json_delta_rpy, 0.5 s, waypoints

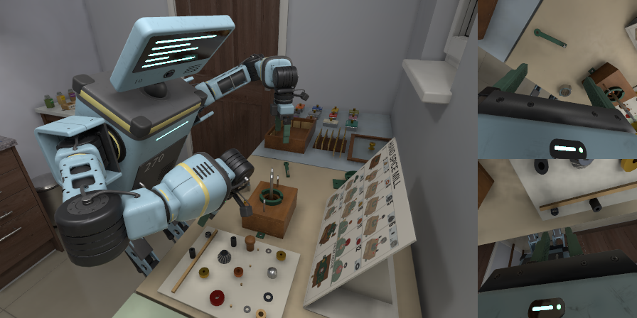R 368 -159 77, -47 0 -88, 0 -100 0, 31. L 463 258 182, 0 -1 -100, 50 -87 1, 110. Base. Camera 704 -645 577, -37 80 -48, 91 41 -3

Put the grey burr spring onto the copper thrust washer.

{"right": {"position": {"x": 1.0, "y": -1.4, "z": -51.5}, "rotation": {"roll": -0.1, "pitch": 0.2, "yaw": 0.3}}, "left": {"position": {"x": 0.2, "y": 0.1, "z": -0.3}}}
